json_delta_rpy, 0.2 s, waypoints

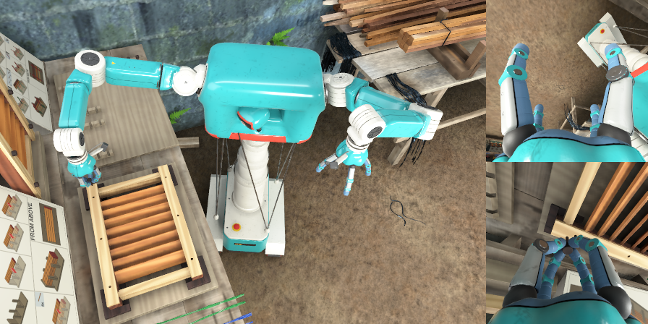R 382 -569 146, 0 1 -100, 100 2 0, 11, tips 0 -11 124, 12 0 123, 0 13 123, -12 0 123. L 415 237 343, 0 0 -100, 0 -100 0, 126, tips 0 73 123, 73 0 123, 0 -73 123, -73 0 123. Base. Camera 1067 -88 1253, -59 2 -81, -4 100 6

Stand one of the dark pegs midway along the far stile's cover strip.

{"right": {"position": {"x": 13.3, "y": 4.9, "z": -0.6}, "rotation": {"roll": 0.0, "pitch": 0.1, "yaw": -1.5}, "grip": 0.00, "thumb": {"thumb_x": 0.0, "thumb_y": 7.3, "thumb_z": -3.4}, "index": {"index_x": -10.0, "index_y": -1.0, "index_z": -5.0}, "middle": {"middle_x": 1.0, "middle_y": -10.1, "middle_z": -5.0}, "ring": {"ring_x": 8.5, "ring_y": -1.0, "ring_z": -4.5}}, "left": {"position": {"x": 0.6, "y": 0.0, "z": -0.2}}, "base": {"forward": 3.1, "left": 0.2, "turn_left": -0.5}}
